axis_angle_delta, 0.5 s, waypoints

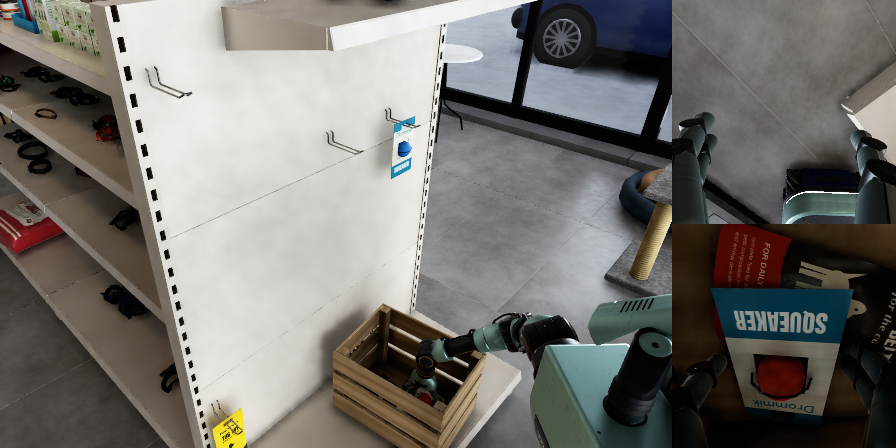R 238 -591 44, 0 -1 -100, 78 -63 0, 112, tips 0 -65 145, 12 64 146, -12 64 147. L 656 237 314, 0 0 -100, 0 -100 0, 126, tips 0 75 145, 12 -74 147, -12 -74 147. Camera 562 550 1494, -2 -85 -53, -100 2 0

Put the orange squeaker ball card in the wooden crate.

right position: 1.8 0.0 6.3; rotation: 0.08 1.00 0.00 8.8; gripper: 12.6; thumb: 0.0 -0.7 0.1; index: 0.0 1.1 0.0; middle: 0.0 1.0 0.0
left position: 0.0 -0.1 0.0; rotation: -0.68 -0.73 0.06 0.1
